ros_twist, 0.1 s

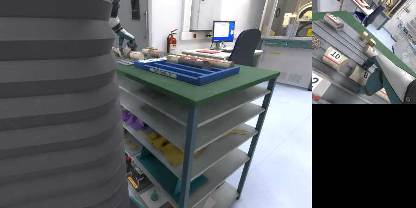R 637 -251 927, 0 0 -100, 39 -92 0, 57, tips 15 11 124, 24 83 126, 6 82 125, -10 40 66, -21 39 60. Base. Camera -456 -149 1060, 88 -23 -41, -25 -97 1

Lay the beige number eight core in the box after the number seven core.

twist: {linear: {x: 0.002, y: -0.001, z: -0.013}, angular: {x: 0.00, y: 0.00, z: 0.00}}
gripper: {position: 0.057}
thumb: {thumb_x: 0.000, thumb_y: 0.000, thumb_z: 0.000}
index: {index_x: 0.000, index_y: 0.000, index_z: 0.000}
middle: {middle_x: 0.000, middle_y: 0.000, middle_z: 0.000}
ring: {ring_x: 0.000, ring_y: 0.000, ring_z: 0.000}
little: {little_x: 0.000, little_y: 0.000, little_z: 0.000}
cmd_vel: {linear: {x: 0.000, y: 0.000}, angular: {z: 0.00}}
